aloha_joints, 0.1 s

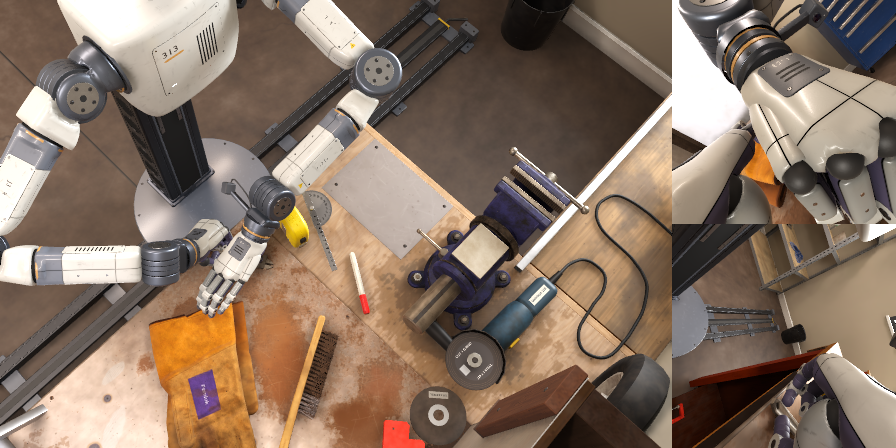R joints 31 70 -52 123 101 -55 -93, 375 -185 901, 34 22 -91, -50 87 3, 3, tips 17 33 106, 18 59 108, 7 44 63, -10 43 56, -22 42 51. L joints 77 6 -100 92 52 -27 16, 456 -228 928, 21 -28 -94, -5 95 -29, 96, tips 14 37 106, 21 -129 107, 4 -130 108, -12 -131 104, -30 -124 85. Torso joints 729. Base. Camera 843 -421 2329, -22 30 -93, 72 70 5
[1.337, 0.102, -1.752, 1.611, 0.901, -0.468, 0.284, 1.00, 0.014, 0.037, 0.106, 0.021, -0.129, 0.107, 0.004, -0.130, 0.108, -0.012, -0.131, 0.104, -0.030, -0.124, 0.085, 0.545, 1.214, -0.909, 2.150, 1.770, -0.962, -1.622, 0.03, 0.017, 0.033, 0.106, 0.018, 0.059, 0.108, 0.007, 0.044, 0.063, -0.010, 0.043, 0.056, -0.022, 0.042, 0.051, 0.729, 0.000, 0.000, 0.000]

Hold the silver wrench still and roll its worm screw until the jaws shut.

[1.354, 0.115, -1.774, 1.584, 0.954, -0.419, 0.241, 1.00, 0.016, 0.037, 0.107, 0.021, -0.129, 0.107, 0.004, -0.130, 0.109, -0.012, -0.131, 0.104, -0.031, -0.125, 0.084, 0.545, 1.211, -0.910, 2.146, 1.771, -0.965, -1.624, 0.00, 0.018, 0.039, 0.103, 0.019, 0.052, 0.105, 0.007, 0.045, 0.063, -0.010, 0.043, 0.056, -0.022, 0.042, 0.051, 0.729, 0.000, 0.000, 0.000]
